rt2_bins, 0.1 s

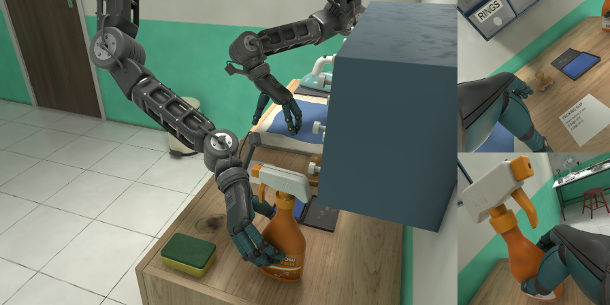R 532 192 78, 20 80 -57, 97 -24 0, 44, tips 16 15 125, 21 74 125, 3 75 125, -13 74 122. L 115 144 107, 4 -2 -100, -35 -94 0, 96, tips 15 12 123, 21 -106 124, 4 -106 125, -13 -107 122. Camera 1013 197 550, -84 -17 -51, -19 98 -2

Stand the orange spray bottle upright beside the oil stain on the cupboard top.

0 123 120 135 128 128 128 176 128 128 128 128 128 128 128 128 128 128 128 128 128 128 128 128 128 128 0 128 128 128 128 128 128 128 128 128 128 128 128
